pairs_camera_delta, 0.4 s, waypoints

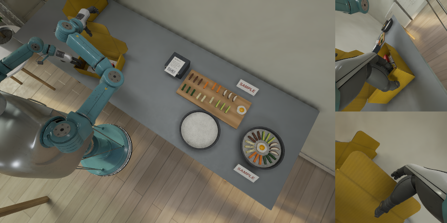R -394 -466 957, 16 -10 98, 27 -95 -14, 96, tips 15 -12 123, 21 106 124, 4 106 126. L -569 -301 1141, 24 10 97, -94 -24 25, 26, tips 15 -26 125, 21 -67 126, 4 -67 125. Base. Camera 1066, -5 -26 -96

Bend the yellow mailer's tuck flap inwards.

R: position x=+4 y=-2 z=+31 rotation rx=+5.2 ry=+1.4 rz=-0.9 thumb thumb_x=+0 thumb_y=+1 thumb_z=+0 index index_x=+0 index_y=+0 index_z=+0 middle middle_x=+0 middle_y=+0 middle_z=+0 | L: position x=+0 y=+0 z=+0 grip=-16 thumb thumb_x=+0 thumb_y=-8 thumb_z=+0 index index_x=+0 index_y=+10 index_z=+0 middle middle_x=+0 middle_y=+8 middle_z=+0 | base forward=+0 left=+0 turn_left=+0.0
